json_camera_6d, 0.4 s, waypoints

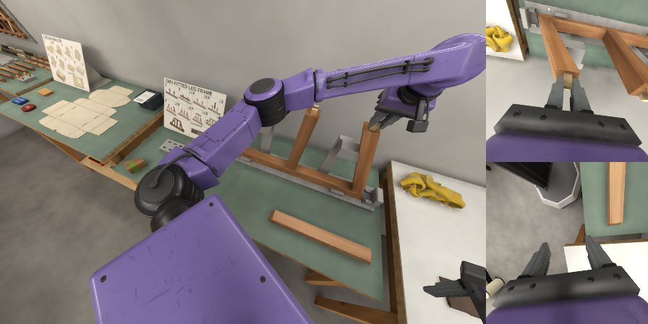R 418 317 339, -23 66 71, 38 -61 69, 68. L 407 -119 486, 16 29 94, -90 -35 26, 18. Base. Head 52 54. Camera 743, 0 -59 -81
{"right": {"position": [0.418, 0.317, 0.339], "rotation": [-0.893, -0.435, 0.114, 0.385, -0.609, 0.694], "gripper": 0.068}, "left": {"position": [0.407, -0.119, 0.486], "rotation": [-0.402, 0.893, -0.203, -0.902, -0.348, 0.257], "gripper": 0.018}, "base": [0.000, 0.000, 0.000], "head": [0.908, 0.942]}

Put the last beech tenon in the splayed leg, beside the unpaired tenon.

{"right": {"position": [0.418, 0.317, 0.339], "rotation": [-0.893, -0.435, 0.114, 0.385, -0.608, 0.694], "gripper": 0.068}, "left": {"position": [0.406, -0.112, 0.495], "rotation": [-0.401, 0.893, -0.203, -0.902, -0.347, 0.257], "gripper": 0.000}, "base": [0.000, 0.000, 0.000], "head": [0.907, 0.942]}
